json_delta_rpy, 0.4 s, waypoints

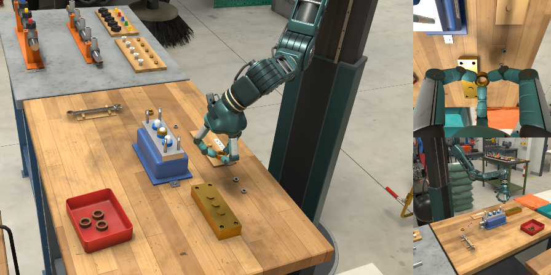R 560 7 106, 0 1 -100, -47 88 1, 21, tips 0 -19 136, 17 10 136, -15 9 136. Base. Camera 1417 469 807, -72 -43 -55, -56 82 9

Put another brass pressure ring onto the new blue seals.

{"arm": {"position": {"x": 12.5, "y": -127.6, "z": 35.6}, "rotation": {"roll": -0.2, "pitch": 0.0, "yaw": 0.0}, "grip": 0.04, "thumb": {"thumb_x": 0.0, "thumb_y": 5.9, "thumb_z": -3.1}, "index": {"index_x": -8.0, "index_y": -8.0, "index_z": -6.0}, "middle": {"middle_x": 6.0, "middle_y": -5.0, "middle_z": -4.0}}}
